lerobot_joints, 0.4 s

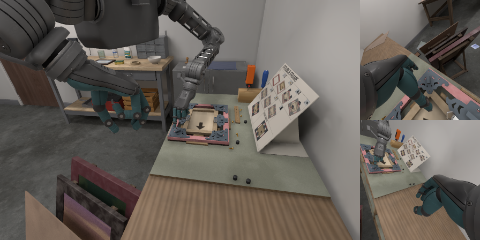R joints 61 105 -71 122 120 -51 -50, 381 -400 1193, 0 0 -100, 58 82 0, 25, tips 15 27 125, 24 67 126, 6 67 125, -10 40 66. L joints 39 44 -90 122 48 -49 -11, 243 23 945, -4 7 -100, 0 100 7, 72, tips 15 12 123, 15 -105 124, 6 -44 75, -10 -40 66. Torso joints 548. Base. Camera 655 -608 1392, -48 71 -52, 85 53 -5
{"right_j1.pos": 60.7, "right_j2.pos": 105.2, "right_j3.pos": -70.8, "right_j4.pos": 121.5, "right_j5.pos": 119.8, "right_j6.pos": -50.9, "right_j7.pos": -50.0, "right_grip.pos": 26, "right_thumb_x.pos": 14.9, "right_thumb_y.pos": 26.7, "right_thumb_z.pos": 124.6, "right_index_x.pos": 23.6, "right_index_y.pos": 66.8, "right_index_z.pos": 125.6, "right_middle_x.pos": 5.9, "right_middle_y.pos": 67.2, "right_middle_z.pos": 125.4, "right_ring_x.pos": -9.9, "right_ring_y.pos": 40.2, "right_ring_z.pos": 66.0, "left_j1.pos": 39.0, "left_j2.pos": 44.0, "left_j3.pos": -89.6, "left_j4.pos": 122.2, "left_j5.pos": 47.9, "left_j6.pos": -48.8, "left_j7.pos": -10.6, "left_grip.pos": 75, "left_thumb_x.pos": 14.8, "left_thumb_y.pos": 12.2, "left_thumb_z.pos": 122.9, "left_index_x.pos": 15.2, "left_index_y.pos": -105.3, "left_index_z.pos": 123.8, "left_middle_x.pos": 5.9, "left_middle_y.pos": -44.0, "left_middle_z.pos": 74.6, "left_ring_x.pos": -10.0, "left_ring_y.pos": -40.0, "left_ring_z.pos": 65.9, "t1.pos": 548.1, "forward.pos": 0.0, "left.pos": 0.0, "turn_left.pos": 0.0}

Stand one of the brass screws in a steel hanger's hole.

{"right_j1.pos": 60.7, "right_j2.pos": 105.0, "right_j3.pos": -70.7, "right_j4.pos": 121.5, "right_j5.pos": 119.7, "right_j6.pos": -51.0, "right_j7.pos": -49.8, "right_grip.pos": 26, "right_thumb_x.pos": 15.0, "right_thumb_y.pos": 26.4, "right_thumb_z.pos": 124.6, "right_index_x.pos": 23.6, "right_index_y.pos": 66.7, "right_index_z.pos": 125.6, "right_middle_x.pos": 5.9, "right_middle_y.pos": 67.2, "right_middle_z.pos": 125.4, "right_ring_x.pos": -9.9, "right_ring_y.pos": 40.2, "right_ring_z.pos": 66.0, "left_j1.pos": 39.1, "left_j2.pos": 44.1, "left_j3.pos": -89.6, "left_j4.pos": 122.3, "left_j5.pos": 48.0, "left_j6.pos": -48.8, "left_j7.pos": -10.7, "left_grip.pos": 75, "left_thumb_x.pos": 14.6, "left_thumb_y.pos": 12.7, "left_thumb_z.pos": 123.3, "left_index_x.pos": 15.1, "left_index_y.pos": -105.5, "left_index_z.pos": 123.9, "left_middle_x.pos": 5.9, "left_middle_y.pos": -44.0, "left_middle_z.pos": 74.5, "left_ring_x.pos": -10.0, "left_ring_y.pos": -40.5, "left_ring_z.pos": 65.2, "t1.pos": 548.1, "forward.pos": -1.2, "left.pos": 0.0, "turn_left.pos": -8.8}
